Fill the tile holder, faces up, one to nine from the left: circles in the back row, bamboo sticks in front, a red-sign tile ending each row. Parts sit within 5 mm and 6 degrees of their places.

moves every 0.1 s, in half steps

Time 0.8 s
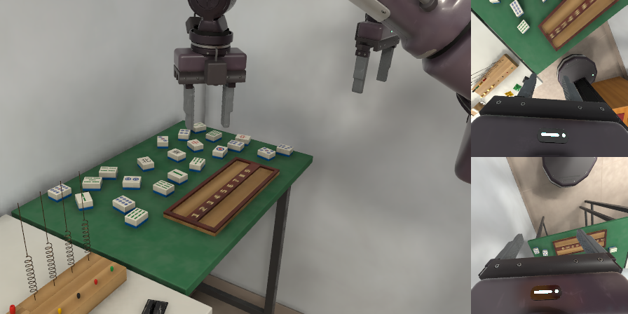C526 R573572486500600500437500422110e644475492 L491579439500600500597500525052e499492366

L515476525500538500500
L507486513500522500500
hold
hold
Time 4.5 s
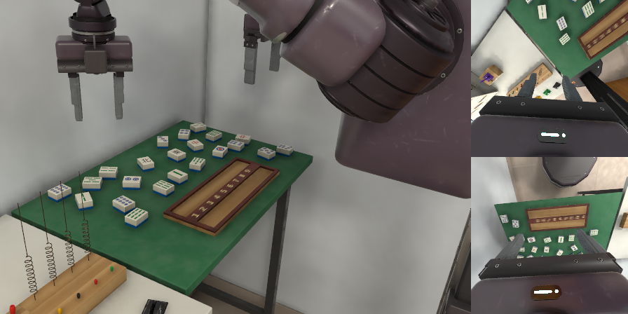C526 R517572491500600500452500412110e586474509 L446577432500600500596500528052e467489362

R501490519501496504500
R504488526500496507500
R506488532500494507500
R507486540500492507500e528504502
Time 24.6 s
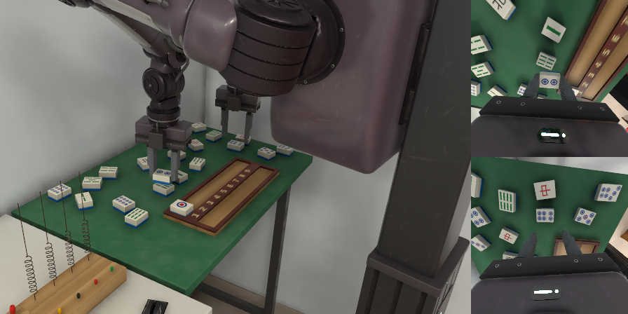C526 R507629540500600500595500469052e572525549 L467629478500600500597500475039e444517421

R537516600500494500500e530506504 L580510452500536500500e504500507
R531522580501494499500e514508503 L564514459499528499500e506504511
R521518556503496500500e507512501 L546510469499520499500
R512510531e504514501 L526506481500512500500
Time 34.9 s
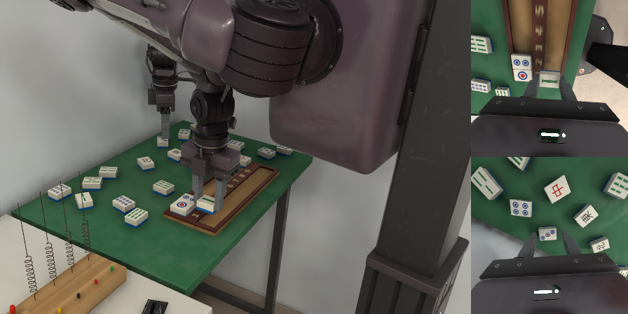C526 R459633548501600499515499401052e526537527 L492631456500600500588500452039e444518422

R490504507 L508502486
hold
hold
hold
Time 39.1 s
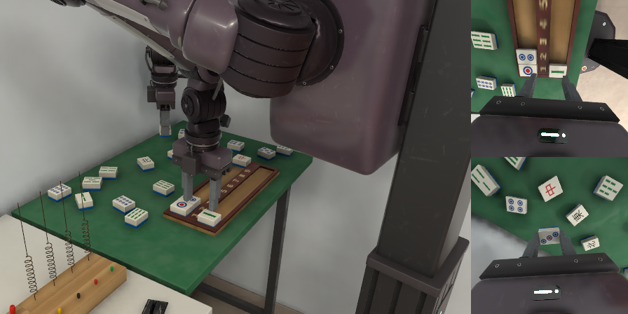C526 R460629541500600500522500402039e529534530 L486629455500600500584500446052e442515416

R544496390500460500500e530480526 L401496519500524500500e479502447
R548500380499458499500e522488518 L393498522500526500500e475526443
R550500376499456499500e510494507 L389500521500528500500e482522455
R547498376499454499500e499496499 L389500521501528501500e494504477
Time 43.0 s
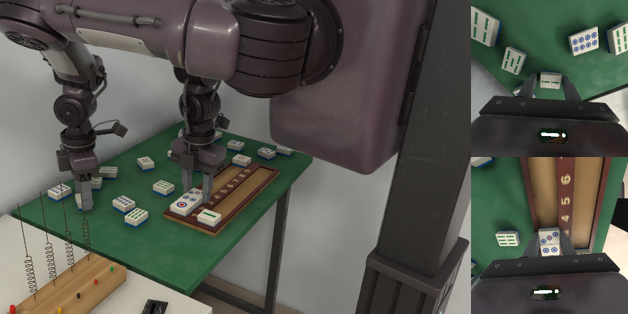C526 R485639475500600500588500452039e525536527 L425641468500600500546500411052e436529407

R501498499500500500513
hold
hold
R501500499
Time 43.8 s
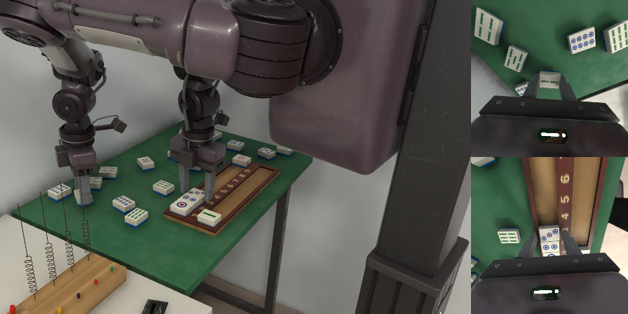C526 R485635474500600500588500452052e525535527 L425637468500600500546500411039e436527406

R503456523500492500500 L520448497500496500500
R501462545500484500500 L535460495500492500500
R499478576500476500500e539464535 L556476496500488500500
R499492602500468500500 L573488496499484499500
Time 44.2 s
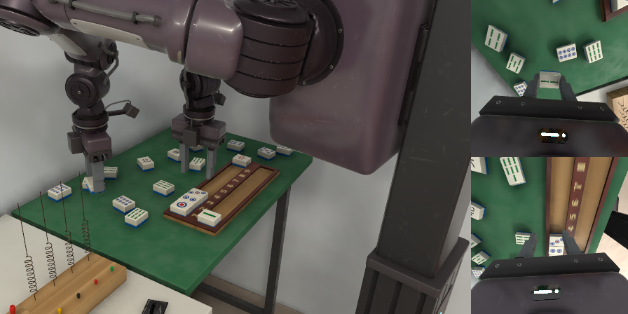C526 R485629487500600500594500466052e531528532 L434629467500600500552500415039e436523402

R497498616500464500500 L583494494500482500500
R497500622500462500500 L589498491500480500500e502504507
R497498625500460500500 L590500490500480500500e503504514
R497498625500460500500 L589500491500480500500e503506517
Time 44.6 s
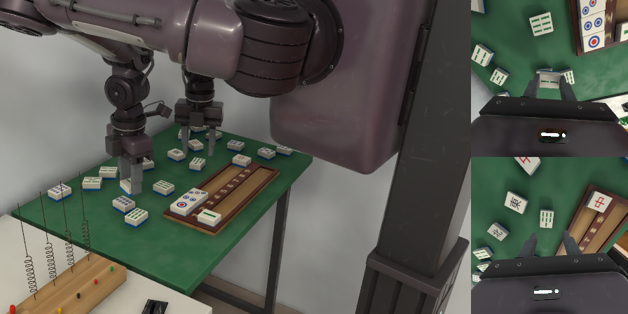C526 R483629515501600499600499495052e542523539 L453629465499600500565501424039e436523402

R497498625501460501500 L587498490499478499500
R495498623501460501500 L587498490499478499500
R497498622501460501500e509506505 L589500491500480500500
R497498622501460501500e506516506 L587500490500480500500
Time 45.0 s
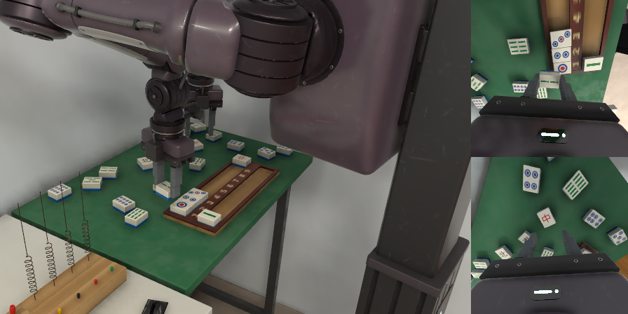C526 R482629543500600500597500525052e547522542 L473629463499600500576500435039e437526408

R497500622500458500500e494522500 L589500491501480499500
R495502620500460500500e479532493 L587502490501480499500
R495510609501464501500e470542488 L579508490499482499500
R498520595503468500500e457546478 L569512492499484499500
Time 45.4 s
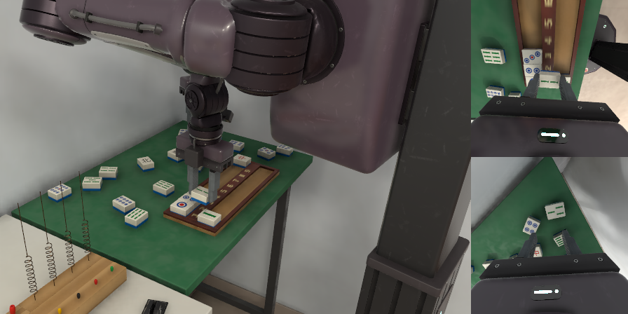C526 R481631569500600499586500552052e545528541 L491631462500600500585500447039e440530417

R499522571503476500500e456550477 L552512492500488500500
R497514544501484501500e464542477 L534506494500492500500
R500506517500492500500 L517502497
R501500501 L506500497
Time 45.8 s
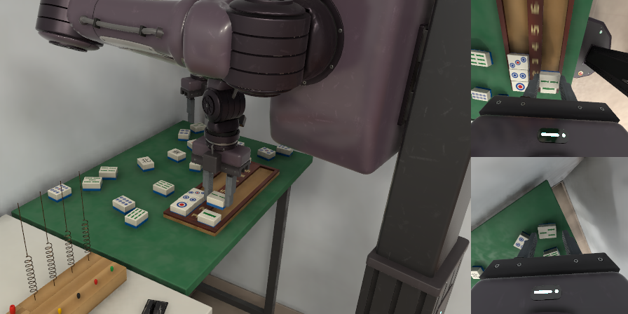C526 R481634578500600499580501560052e538536537 L497632461500600500587500451039e443533423

hold
hold
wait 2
L500498497
R503496491 L498500496
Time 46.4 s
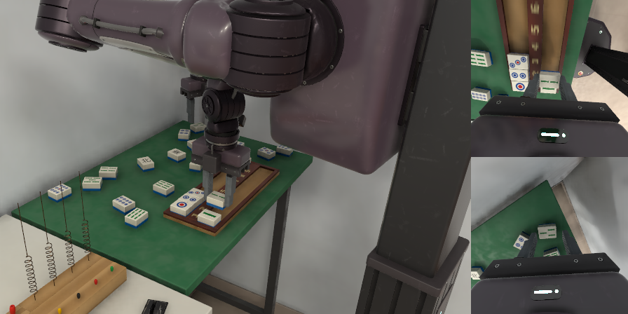C526 R481634578500600499580500560052e538536537 L497632461500600500587500451039e443533423

L498500496
hold
hold
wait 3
R500506494 L501504496
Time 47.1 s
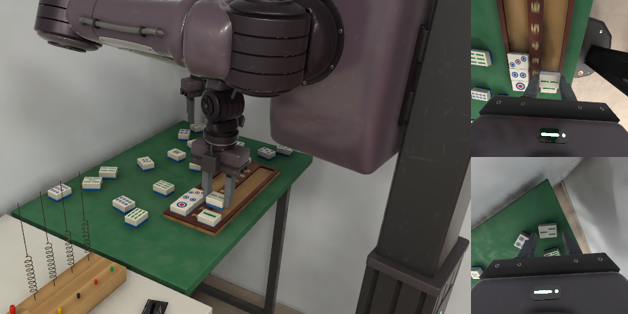C526 R481634577500600499580500560052e538535538 L497632461500600500587500451039e443533422

R497516492 L501512496
R498522493 L500524497
R501522496 L498530496
R501518496 L498524493501498501500
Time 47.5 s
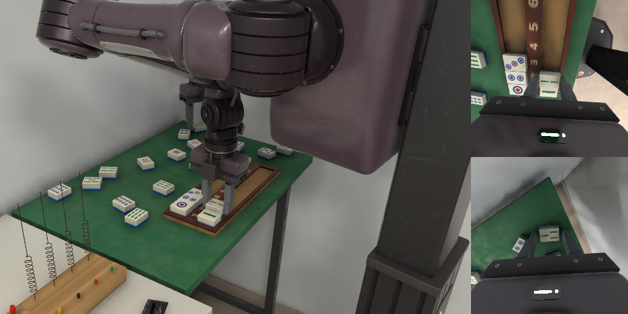C526 R480639577500600499580500560052e536539536 L497637461500600499587500451039e443536423

R503508497 L498512490
R504502496 L498504493
hold
hold
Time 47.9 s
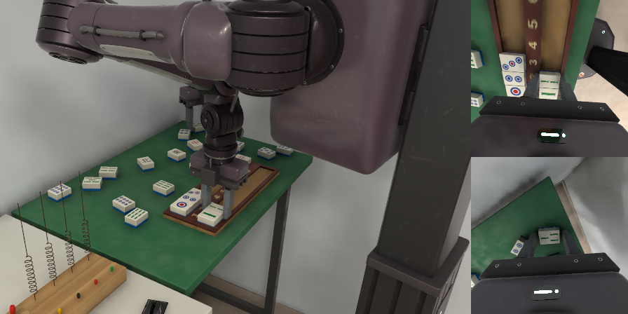C526 R480640577500600499580500560052e536540535 L497639460500600500588500452039e443538422

hold
R503498494
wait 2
R503496497501498501478 L498500496500500500514
L498500496500500500513
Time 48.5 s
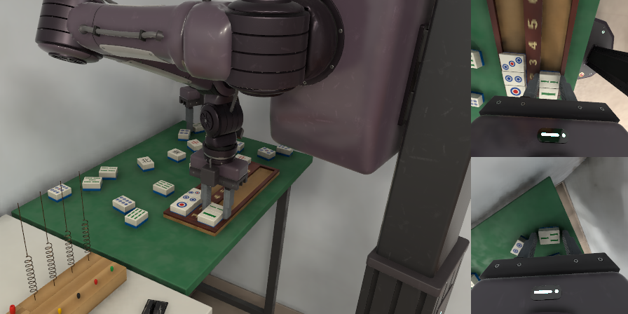C526 R480641577500600500579500561052e536540536 L497639460500600500588500452039e443538422

R503498494500500500500
hold
L500500497
hold
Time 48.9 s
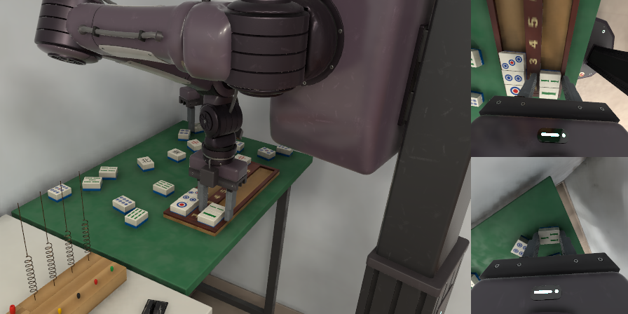C526 R480641577500600500579500561039e536540536 L496639460500600500588500452052e443538422

R503492497 L501496499
R503470497 L501478499
R504448493500502500500 L499458499
R508444474500508500500 L489458506500498500500
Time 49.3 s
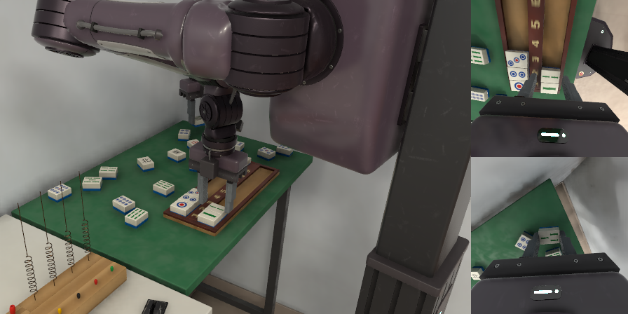C526 R480633576500600500580501559039e539536538 L496633460500600500588500452052e442535421

R513456452500514500500 L476468513500494500500
R517476425501520499500 L458478523500488500500
R519490402499528499500 L443488534500486500500
R519496391499532499500 L433494538500484500500e495484487
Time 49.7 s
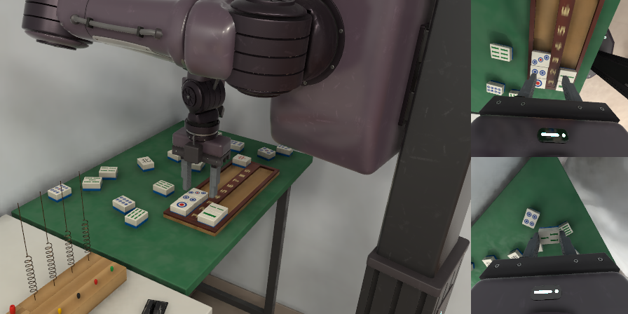C526 R484629558500600500590500544039e550530544 L485629467500600500592500460052e440532417

R522498382500534500500 L432498540500484500500
R523500381500536500500 L432500540500484500500
R523498381497536500500e509508505 L431498540500482500500
R523498381497536500500 L430498541501482501500
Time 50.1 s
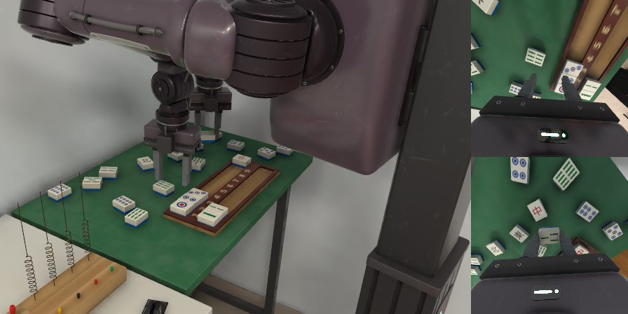C526 R488629532499600500598501518039e556532546 L470629476500600499596500473052e440530416

R523500381499536499500 L430500541501484501500
R522500382499536499500e473508491 L430500541500484500500
R522498382500534500500e463496487 L432498542500482500500
R523498381500534500500e456498483 L433498541501482501500
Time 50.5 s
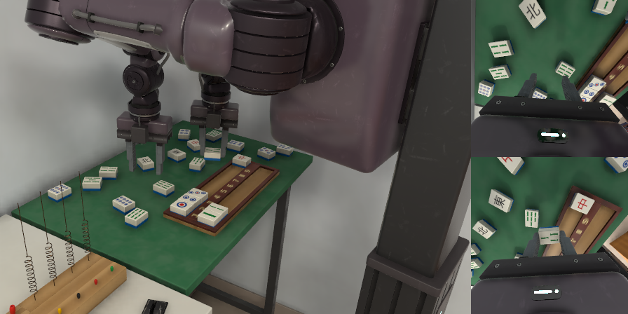C526 R493629506500600500600500491039e552533544 L454629486500600499599499486052e441530419

R523498381500536500500e444494477 L432500540501484501500
R523498384499536499500e439498469 L430500541501484501500
R522500385499536499500e431494462 L432506540501484501500
R522506393500534500500e433500458 L439514538501484501500
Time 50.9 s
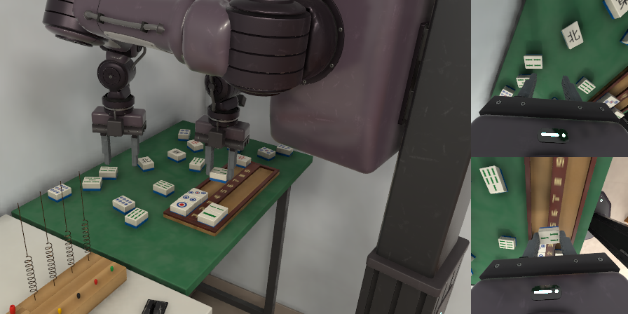C526 R498629484500600500595500468039e538532538 L440630494500600500600500497052e445532426

R519510408500528500500e444514460 L447520532500486500500
R514510430499520499500e460520467 L462518522500490500500
R510506455500514500500e471508475 L476510516501494501500
R507504476499508501500e486494486 L489504509
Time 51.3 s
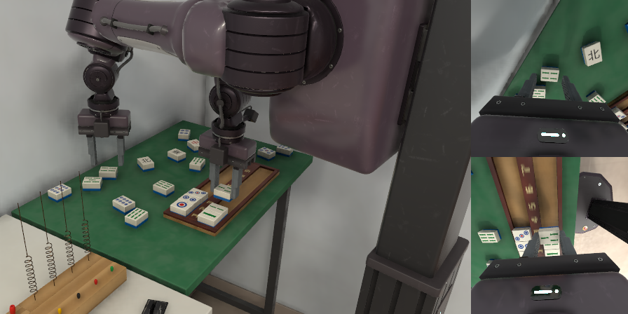C526 R501632467500600500588500452039e528534529 L430634500501600500600499505052e450536434

Re499494499
R501498499
hold
hold
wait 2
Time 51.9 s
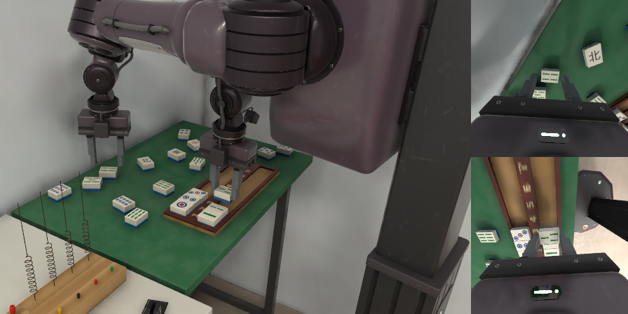C526 R501631467500600500587500452039e527534529 L430634501500600500600500505052e451537434

R501500501
L504498496
hold
hold
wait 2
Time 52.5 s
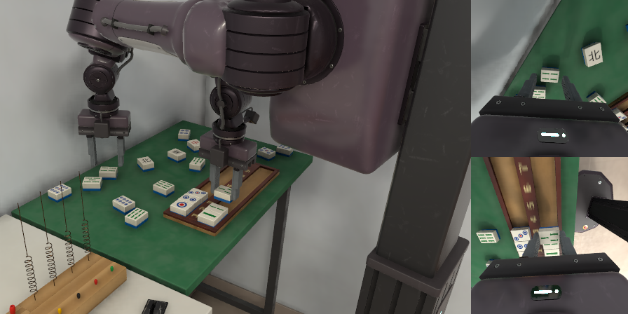C526 R501632467500600500587500452039e528534529 L430634500500600500600500505052e451536434

hold
hold
R500506497 L503508497
R498514496 L501518499
R500524497 L501522499
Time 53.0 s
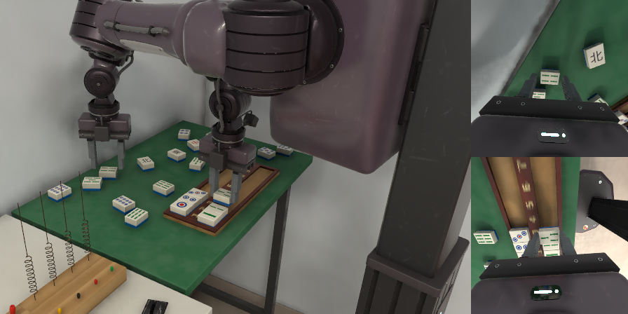C526 R500634467500600499587500452039e527535529 L430637501500600500600500505052e451538435

R501530499 L501520496
R500524494 L503516497
R497512492 L501510499
R500504494 L503504497
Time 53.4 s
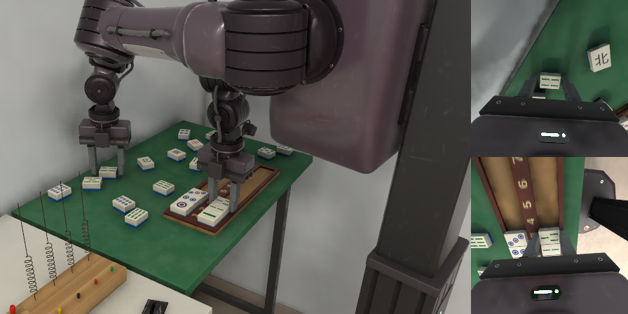C526 R500638466500600500588500452039e526538527 L430641501500600500600500505052e452541436

L503500497500498500500
R501500496500500500500
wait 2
R501498499500500500500
L501498496
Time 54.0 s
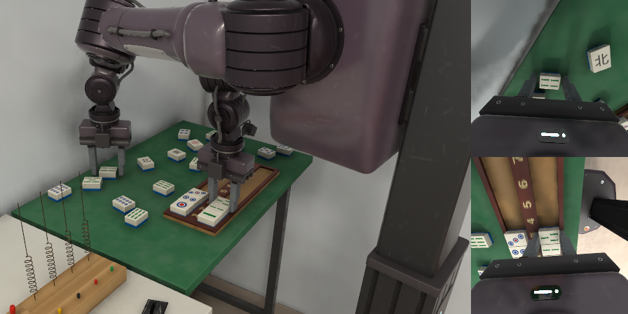C526 R500638466500600500588500452039e526538527 L430641501500600500600500506052e453541436

hold
hold
R501500499500500500514 L503498497500500500478
R501500499500500500513
hold
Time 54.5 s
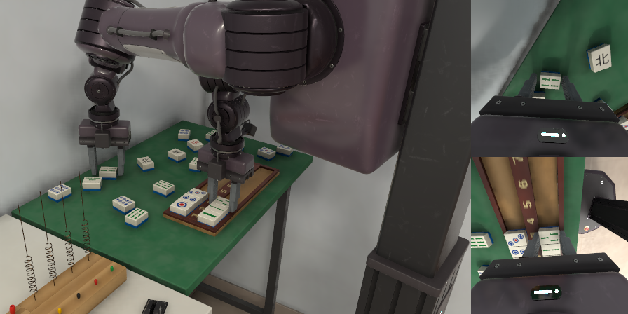C526 R500638466500600500588500452039e526538527 L430641501500600500600500506051e453541436

hold
hold
hold
R501490499 L503488497
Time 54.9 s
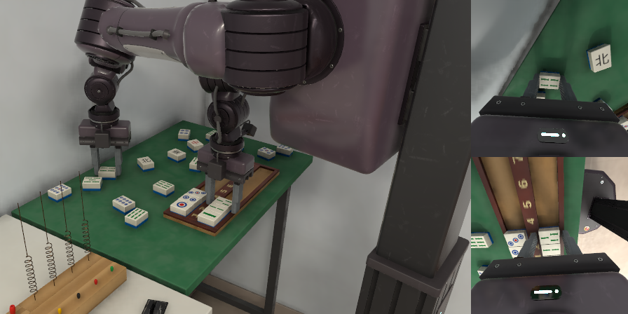C526 R500639466500600500588500452052e526538527 L430641501500600500600500506039e453541436

R501472496 L503464497
R499458504500502500500 L501452496
R492456526500510500500 L503468497
R487466551500518500500 L503490497
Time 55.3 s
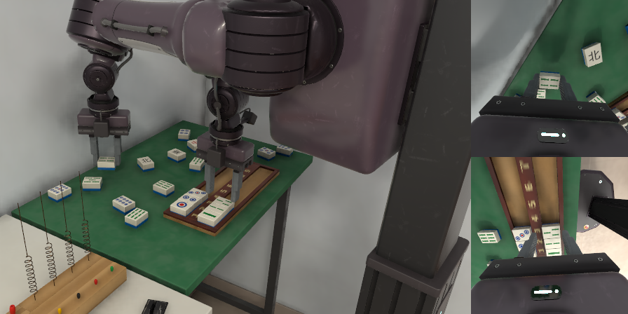C526 R499631469500600500586500449052e528534529 L430634500500600500600500506039e451537434

R479484580500526500500
R472496601500532500500 L510494496499502501500
R470500610500536500500 L531476488500506500500
R468498614500538500500e550488532 L558468478500512500500
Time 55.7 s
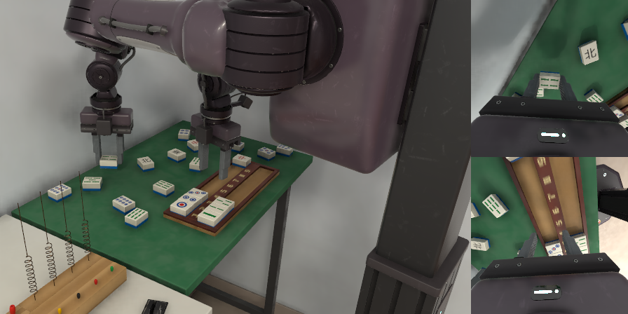C526 R493629490500600500572500430052e539532538 L433632500500600500600500504039e449535432

R468498614500540500500e540488522 L586480466500518500500
R468498614501540501500 L607494461500522500500e481490474
R467498615501538501500 L617498457500526500500e485492480
R467498618500538500500 L622498456500528500500e493496490
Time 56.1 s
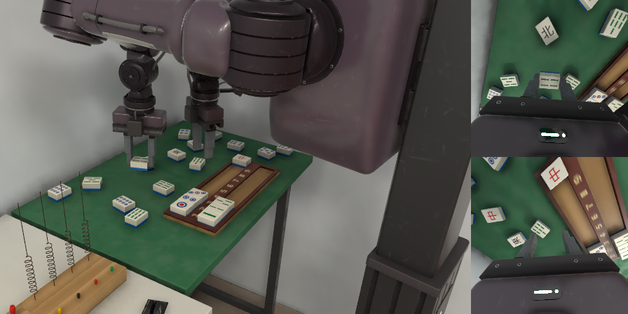C526 R485629516500600500547500412052e547529543 L455629492499600500599501487039e444531424

R470500615500540500500 L624500455499526499500e499504501
R468500614501540501500 L624500455499526499500e505506513
R466498614503538500500 L625500454499528499500e513508521
R467502610503536500500 L619502457499526499500e518508531
